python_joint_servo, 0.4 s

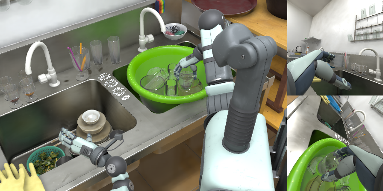R joints 159 45 -94 96 -72 -25 -61, 219 -595 351, 1 1 -100, 99 16 1, 62, tips 12 -1 105, 17 73 106, 3 74 106, -10 70 102. L joints 61 6 82 88 -57 43 -86, 569 -153 395, 58 -78 -24, -75 -39 -53, 81, tips 13 10 103, 17 -89 104, 3 -89 106, -11 -90 103. Torso joints 629. Camera 161 598 1257, 16 -75 -65, -98 -18 -3
right.servo_j([2.780, 0.788, -1.642, 1.667, -1.258, -0.428, -1.060])
right.gripper.move(0.062)
right.move_thumb(0.012, -0.001, 0.105)
right.move_index(0.017, 0.073, 0.106)
right.move_middle(0.003, 0.074, 0.106)
right.move_ring(-0.010, 0.070, 0.102)
left.servo_j([1.070, 0.102, 1.438, 1.539, -0.988, 0.750, -1.501])
left.gripper.move(0.081)
left.move_thumb(0.013, 0.010, 0.103)
left.move_index(0.017, -0.089, 0.104)
left.move_middle(0.003, -0.089, 0.106)
left.move_ring(-0.011, -0.090, 0.103)
torso.move(0.629)

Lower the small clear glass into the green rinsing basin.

right.servo_j([2.775, 0.794, -1.637, 1.668, -1.254, -0.423, -1.066])
right.gripper.move(0.047)
right.move_thumb(0.012, 0.009, 0.106)
right.move_index(0.017, 0.066, 0.106)
right.move_middle(0.003, 0.071, 0.105)
right.move_ring(-0.010, 0.067, 0.102)
